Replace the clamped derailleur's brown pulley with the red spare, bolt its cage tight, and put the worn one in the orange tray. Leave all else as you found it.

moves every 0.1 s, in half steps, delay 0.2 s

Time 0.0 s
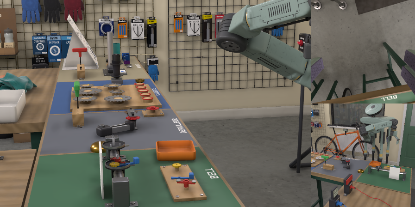C513 R601571563500600500487500401120e557537637

hold
R500494500
R500480500e500482500
R500464500e500464500
R500454500e500454500
R500456500e500456500
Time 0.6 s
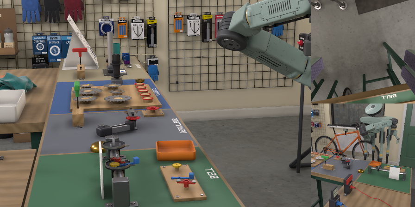C513 R601568563500600500487500401120e557536637

R500462500e498458500
R500480500e498474500
hold
hold
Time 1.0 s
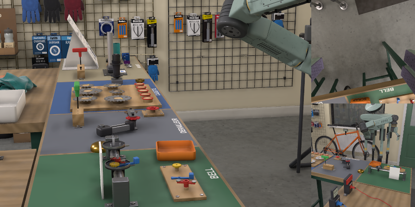C513 R601559563500600500487500401120e557527637

R500498500
hold
hold
B504500500
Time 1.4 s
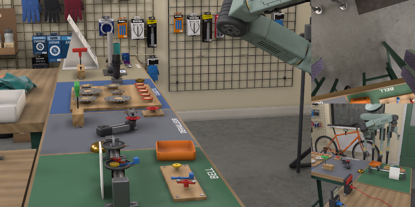C513 R601559563500600500487500401120e557526637

B515500500
B529500500
B542500500
B553500500
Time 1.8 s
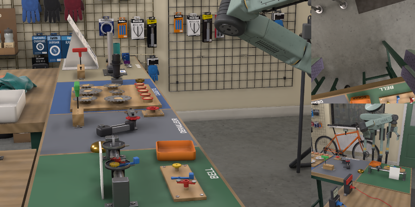C513 R598559564500600500487500401120e555526638

B560500500
B565500499
B565500499
B565500500
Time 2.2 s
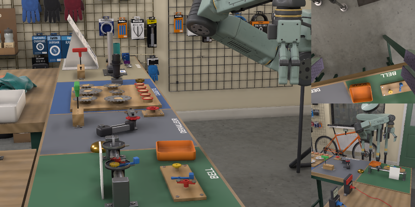C513 R575559567500600500487500401120e535526640

B558500500
B549500500
B539500500
B528500500
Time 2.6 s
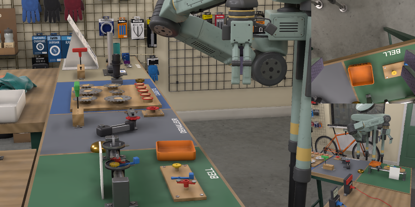C513 R549560570500600500487500401120e508526644

B514500499
hold
hold
hold
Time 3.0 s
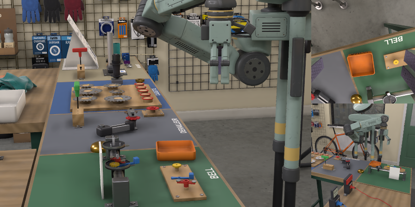C513 R539560571500600500487500401120e496526646

hold
hold
hold
R489502510500512500477
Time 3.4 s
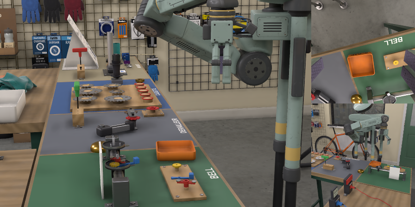C513 R540559571500600500487500401120e496526646

R475502522500526500500
R457504540500542500500
R441506555500554500500
R425508569500560500500
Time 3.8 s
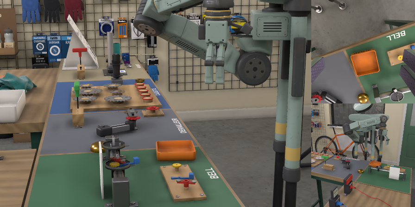C513 R536560574500600500475500403114e496525649

R414508578500562500500
R409510585500562500500
R411510583502560500500
R409510583502560500500
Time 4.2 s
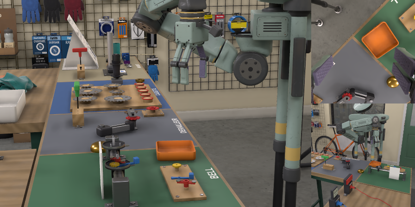C513 R520561589500600499436499423097e495526670

R407510584502560500500
R409510583500560500500
R409510583500560502500
R409510583502560502500
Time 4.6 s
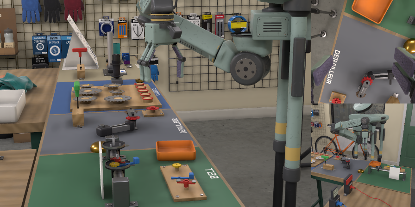C513 R501564607501600500409500458097e498528691

R409510583502560500500
R408510581502560500500
R409510583500560502500
R409508583500560502500
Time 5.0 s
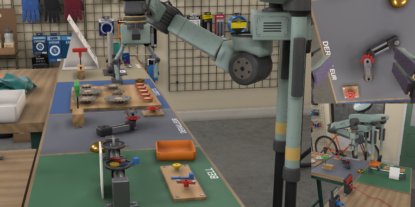C513 R482566624501600500400501500097e505530707

R411508583500560502500
R408510581502560502500
R408510581502560502500
R408510581502562502500
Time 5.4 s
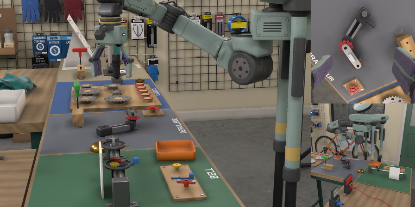C513 R463568642501600499410501543097e510531715

R416510576500560502500
R422508567500560502500
R433508558500560502500
R446508546502560502500
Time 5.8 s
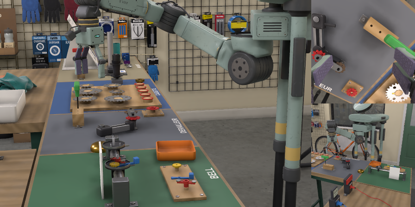C513 R445570659501600499437501578097e511531717

R458510534502556502500
R471510522502548502500
R484510512500534502500
R493506505500518502500
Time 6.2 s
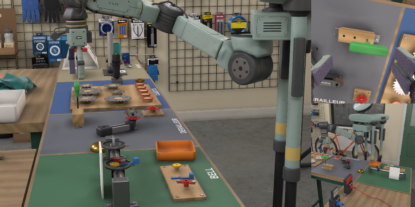C513 R434572669500600500475500597097e510531715

R498502500500506500500
hold
R500500498500500500500
R500504500500500500490
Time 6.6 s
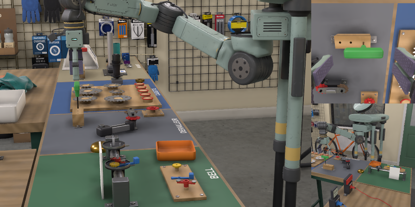C513 R433573670500600500487500599097e509531714

R500514502
R500524502500498500500
R500534500
R500538500
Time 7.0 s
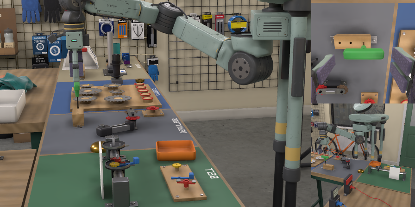C513 R433575670500600500487500599088e509531715

R500534502
R498528502
R500520500
R500514498
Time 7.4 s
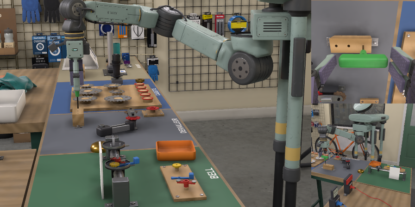C513 R433582670500600500486500599087e509534716

hold
R500502500
R500500500500500500460
R500500500500500500460
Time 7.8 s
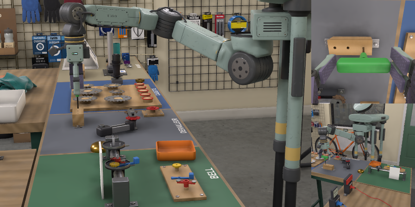C513 R433584670500600500486500599087e509536717

R500500500500500500460
R500500500500500500460
R500500500500500500460
R500500500500500500490
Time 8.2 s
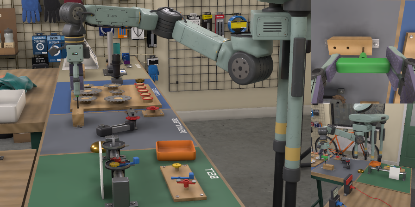C513 R433584670500600500486500599074e509536717

R500500500500500500490
R500500500500500500490
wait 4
R500488500
R500474500
R500454500
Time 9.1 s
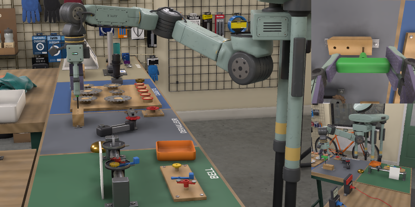C513 R433584670500600500486500599073e509536717

R502440500500502500500
R513440492500516500500
R530448482500534500500
R556466464500554500500
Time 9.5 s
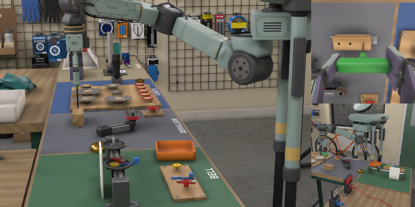C513 R433574670500600500487500599073e509532715

R580480449500570500500e527484520
R596492438500576498500e522500525
R604498433500580498500e519504524
R604500435500580498500e512504516
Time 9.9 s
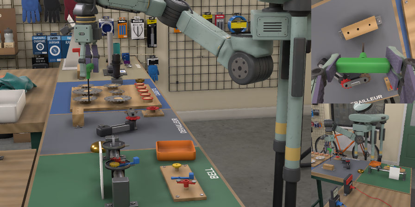C513 R446568661499600500529500596073e514526717

R600500436500578498500e507502509
R589502443498578498500e503504504
R576506451498578498500e496508501
R561512461498580498500e496506501
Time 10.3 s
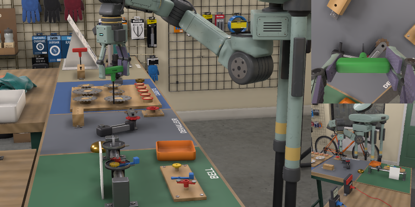C513 R467568648499600501576500565073e518526720

R546518469500578498500e506488497
R528520480500564498500
R513518490498546498500
R504510497498524500500
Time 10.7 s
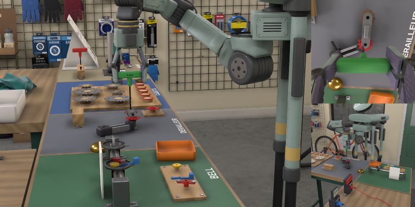C513 R479571641500600501599500515073e518525720

R500504500500508500500
R500500500
hold
hold
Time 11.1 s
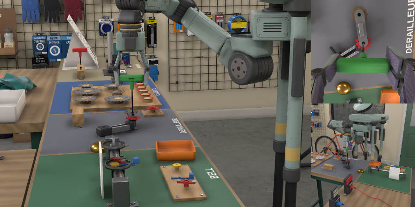C513 R480573640500600500600500499073e520523720

hold
R500502500
R500506500
R500508500
R500510500
hold
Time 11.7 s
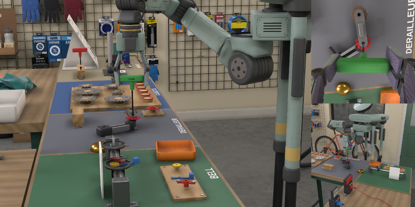C513 R480573640500600500600500499073e520523720

hold
R500506500500452500500
R500506500500404500500e469554508
R500506500500380500500
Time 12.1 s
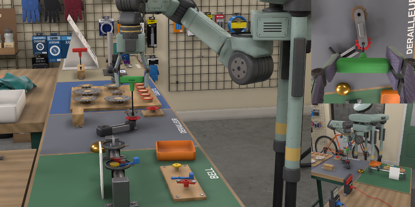C513 R480574640500600500600500499073e520523720

R500506500500376498500
R500506500500376498500e476544499
R500502500500376500500e486528500
R502502500500378500500e496508501
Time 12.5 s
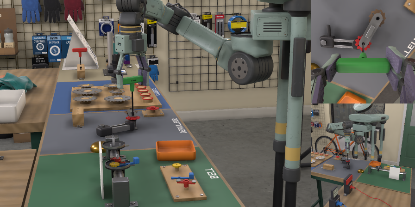C513 R480574640500600500573500568073e514534721

R502502500500384500500e496508501
R500502500500430500500
R500502500500472498500
hold
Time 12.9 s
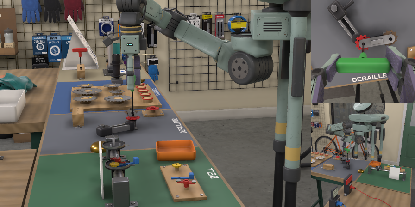C513 R480574640500600500496500600073e512537721

R500502500500500500500
hold
R500494500
R500484502500504500500
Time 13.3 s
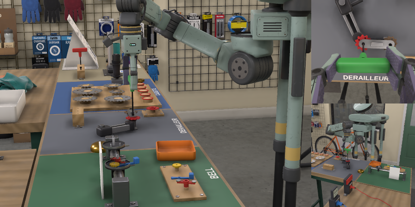C513 R480574640500600500483500599073e511538721

R501476506500522500500
R498478514500544500500
R496484527500572500500
R494492541500592500500
